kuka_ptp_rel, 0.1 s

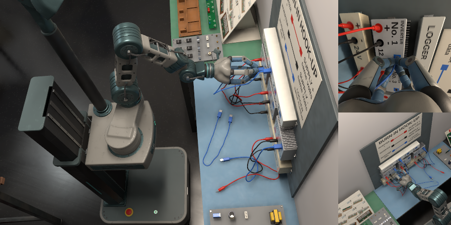R joints -81 70 11 138 11 -47 55, 601 216 238, 98 6 -18, 17 -69 70, 3, tips 0 -10 159, 12 0 159, 0 12 158, -12 0 159. Torso joints 528. Base. Camera 469 -580 1377, -15 48 -87, 99 3 -16

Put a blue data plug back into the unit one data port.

PTP_REL {A1 0.61, A2 -0.35, A3 0.30, A4 -0.58, A5 -0.44, A6 0.25, A7 -0.39}
GRIP(0.0)
SET_base({forward -0.2, left 0.0, turn_left 0.05})
